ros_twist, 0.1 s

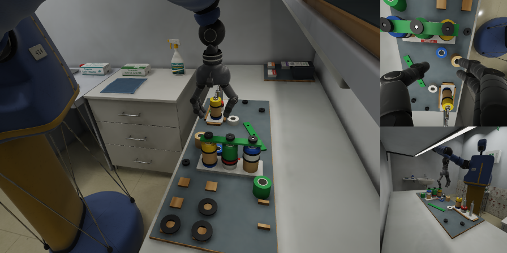R 720 -234 197, 0 0 -100, -91 41 0, 64, tips 0 -44 177, 15 42 178, -15 42 178. Camera 561 -896 600, 9 82 -56, 98 -16 -8

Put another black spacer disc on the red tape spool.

twist: {linear: {x: -0.084, y: -0.227, z: 0.009}, angular: {x: 0.00, y: 0.00, z: 0.00}}
gripper: {position: 0.064}
thumb: {thumb_x: 0.000, thumb_y: 0.000, thumb_z: 0.000}
index: {index_x: 0.000, index_y: 0.000, index_z: 0.000}
middle: {middle_x: 0.000, middle_y: 0.000, middle_z: 0.000}
